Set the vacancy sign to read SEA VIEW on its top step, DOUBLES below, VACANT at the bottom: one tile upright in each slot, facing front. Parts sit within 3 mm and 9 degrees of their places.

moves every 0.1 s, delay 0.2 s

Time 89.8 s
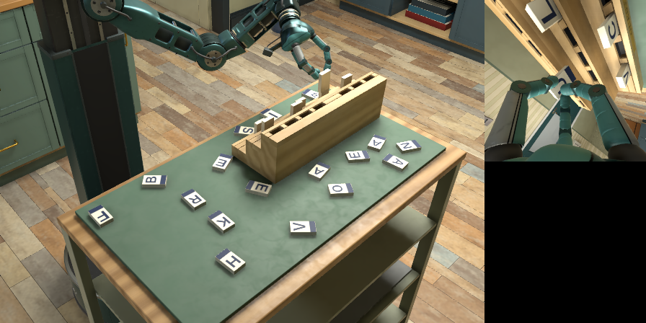C539 R551688575549570449542532585018t500478653i504502646m479512653e474683601

Rt500511495m514492493
Rm515492493
Rt500512495
R499500499
R499502500500499500500
R498504500
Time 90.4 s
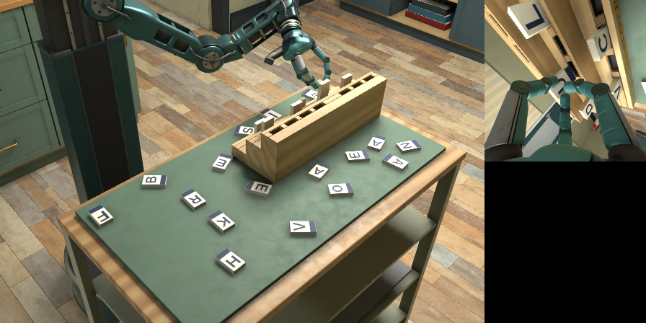C539 R552693576548571448540535585018t500478653i505503646m479512653e473684601

R498506501
R499506500
R500508500
R500509500
R500509500
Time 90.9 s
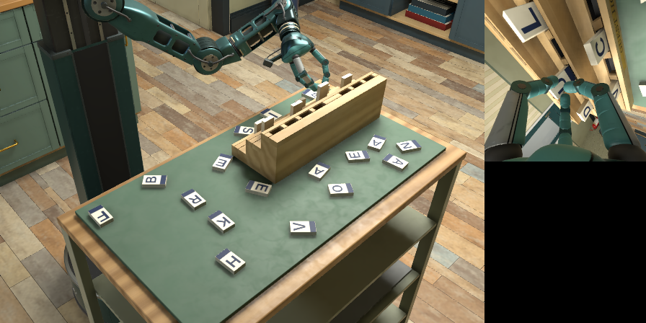C539 R551695576548571448539535585018t500478653i505503646m479512653e472686601

R499507501
R499504501
hold
hold
Rt500511495
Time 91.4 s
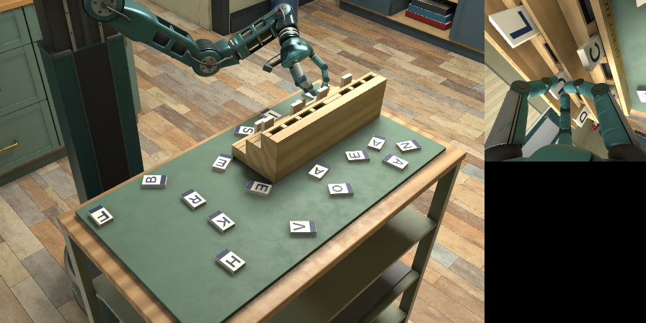C539 R551699576548571448539535585018t500478653i505503646m479512653e471687601

Rt500506497i505503502m510494495
Rt500496499i516509505m500500498
Rt500489500i522513506m493504500
Rt500488500i519511504m491505500
Ri512507502
R500500500499500500500t500497500m496502500
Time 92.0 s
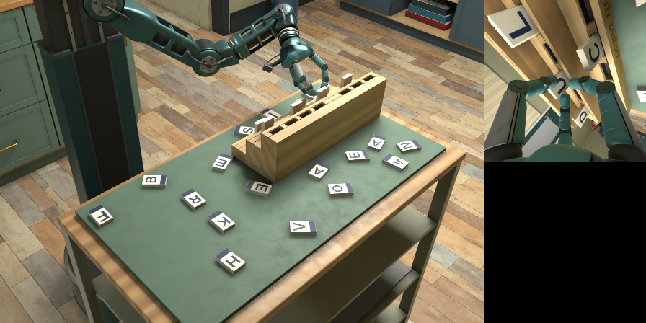C539 R551699576548571448539535585036t500472652i521512651m477514652e471687601

hold
R500500500
hold
R500499500
hold
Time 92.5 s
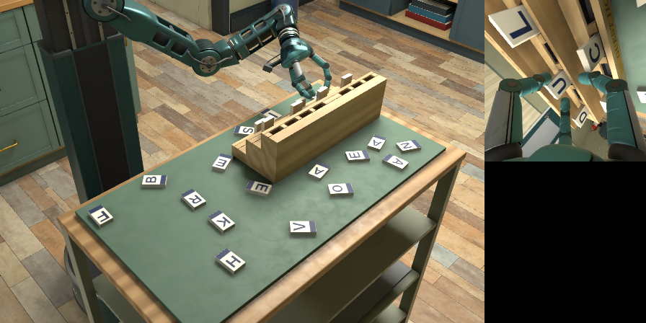C539 R551699576548570448539536585051t500466652i529517652m471517652e471687601

hold
hold
hold
R493493507
R485487515500499499500
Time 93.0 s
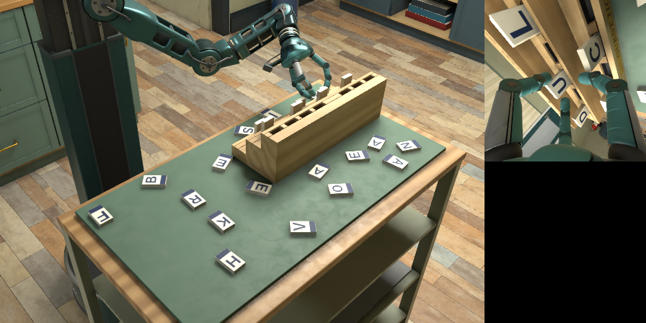C539 R551699576548570448539536585051t500466652i529517652m471517652e471687601

R477486522499493499500
R471490521497487500500
R467500516491480504500
R465509508485475509500
R466515503480474513500
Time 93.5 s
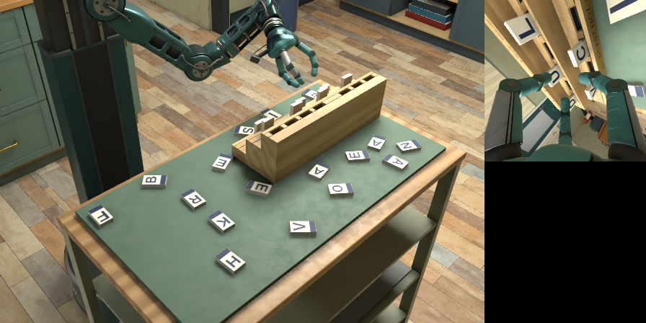C539 R539694585556568453523541588051t500466652i529517652m471517652e460696604

R468517501477475515500
R471520501476478515500
R473524501476479516500
R477532500477482517500
R481538500480485517500
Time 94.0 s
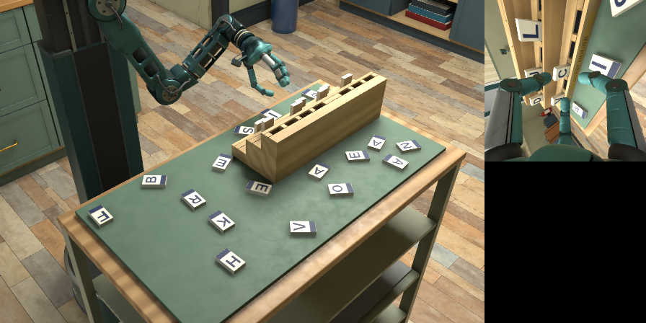C539 R523703586559565452474572564051t500466652i529517652m471517652e435712596

R489538500487491511500
R496532500495496505500
R500519500
hold
hold
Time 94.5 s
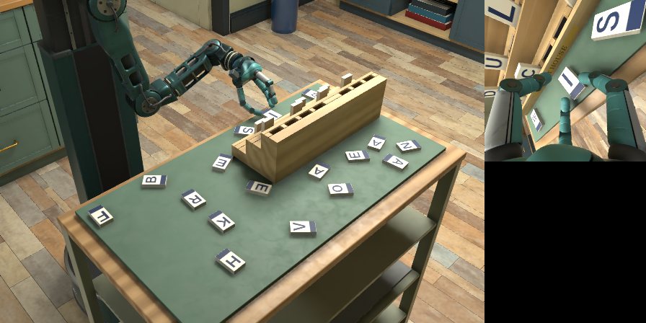C539 R518720586556564447453577544051t500466652i529517652m471517652e424716590

hold
hold
Ri491495500m509495500
Ri493496501m507496501
Ri491495500m509495500
Ri490494499m510494499
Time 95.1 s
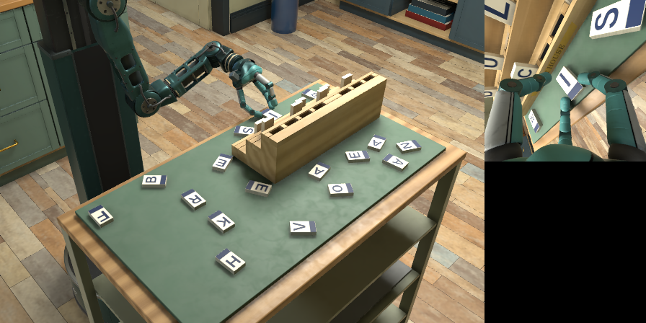C539 R518720586556564448453576544043t500466652i524514653m476514653e424716590

Ri489494497m510494498
Ri488493496m511494497
Ri487493495m512493496
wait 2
R500491499
R498480497
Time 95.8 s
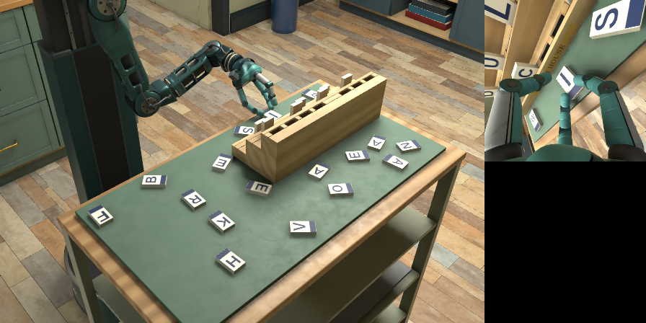C539 R517719586556565448453576544038t500466652i521512654m479512654e424716590

R488472488499502501500
R476472477499505503500
R465476466498506506500
R461481459496505509500
R460487454495505511500
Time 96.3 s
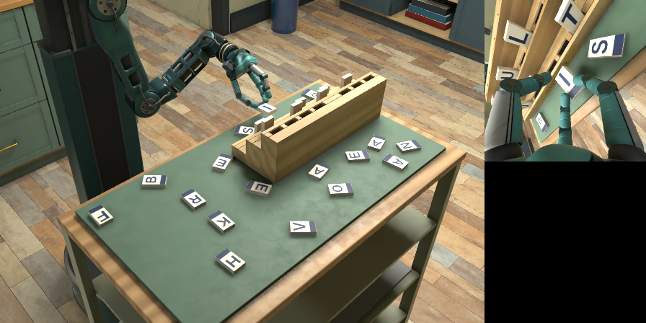C539 R509707577550566444452575546038t500466652i520512654m478512655e423716588

R462489452494506511500
R466491450494506510500
R469493447494506510500
R473496444494507509500
R476499444494507508500
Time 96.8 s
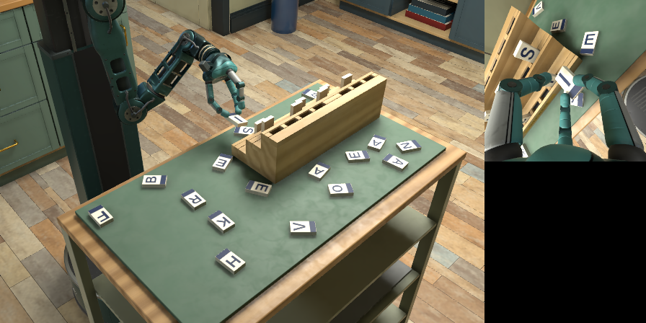C539 R490702551532568434443569544038t500466652i520512654m478512655e413717582

R479501446495507506500
R481502449497507504500
R482503451498506502500
R482504452499506500500
R482504453499506498500
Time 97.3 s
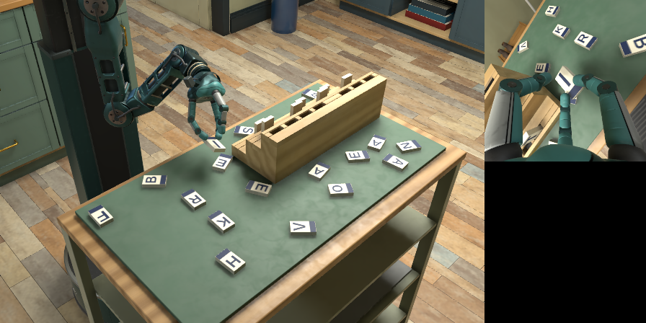C539 R478702523517566427441566547038t500466652i520512654m478512655e408718580

R483503454500506496500
R482503454500507494500
R482503453500507492500
R481505451500507490500
R480505449500506488500
